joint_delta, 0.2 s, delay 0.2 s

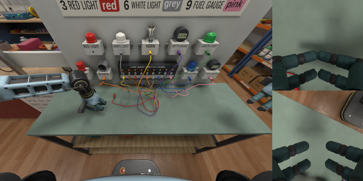R joints 126 99 -105 105 -90 112 71, 344 -511 166, -1 0 -100, -43 90 1, 26, tips 19 -21 109, 19 21 109, -19 21 109, -19 -20 109. L joints 115 59 -125 120 -86 72 139, 408 230 35, 0 0 -100, 13 99 0, 0, tips 19 6 109, 19 -7 109, -19 -9 108, -19 8 107. Torso joints 645. Base. Head 0 48. Camera 131 -1 503, 67 0 -74, 0 -100 0

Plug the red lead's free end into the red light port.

R500499500499500500500499t500500500i500500500m500500501r500500500 L477441516469511485541515t500511500i500489500m500492501r500508501 E500500
